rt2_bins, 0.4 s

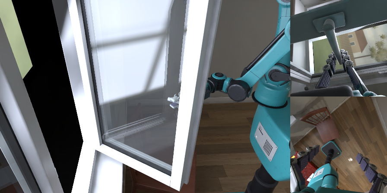R 374 -538 1437, 0 0 -100, -74 -67 0, 116. L 577 38 1347, 84 55 -1, 2 -1 100, 16. Camera 733 756 1889, -4 -81 -58, -100 5 0

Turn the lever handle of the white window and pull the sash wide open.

0 128 128 128 128 128 128 0 105 66 128 129 127 170 255
